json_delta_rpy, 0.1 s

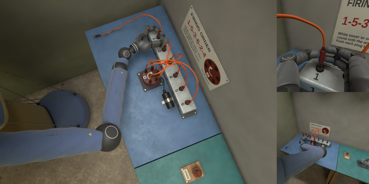R 1038 -50 115, 99 11 -9, 12 -99 9, 11, tips 0 -19 158, 15 16 159, -15 14 160. Base. Camera 651 -466 1121, 9 15 -98, 88 -48 0

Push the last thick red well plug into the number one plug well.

{"arm": {"position": {"x": -0.5, "y": 0.1, "z": -2.0}, "grip": 0.00, "thumb": {"thumb_x": 0.0, "thumb_y": 1.5, "thumb_z": -0.5}, "index": {"index_x": 0.0, "index_y": -1.0, "index_z": -0.4}, "middle": {"middle_x": 0.0, "middle_y": -1.0, "middle_z": -0.6}}}
